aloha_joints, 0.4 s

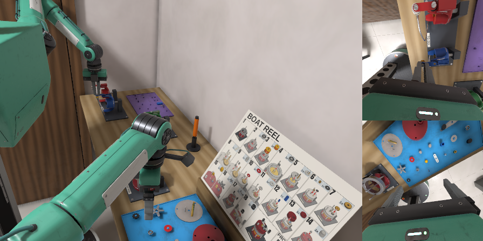R joints 69 53 -69 115 -100 98 -121, 517 -256 998, 0 0 -100, 0 -100 0, 110. L joints 47 121 -84 138 79 -53 117, 214 514 936, 0 1 -100, 100 9 0, 8. Torso joints 680. Base. Camera 530 -764 1536, 9 86 -50, 100 -6 8
[0.813, 2.112, -1.468, 2.412, 1.380, -0.924, 2.045, 0.07, 1.208, 0.933, -1.211, 2.012, -1.737, 1.717, -2.114, 1.00, 0.680, 0.000, 0.000, 0.000]

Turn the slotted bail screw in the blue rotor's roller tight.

[0.738, 2.120, -1.426, 2.409, 1.393, -0.876, 1.134, 0.00, 1.208, 0.934, -1.211, 2.012, -1.737, 1.717, -2.113, 1.00, 0.680, 0.000, 0.000, 0.000]
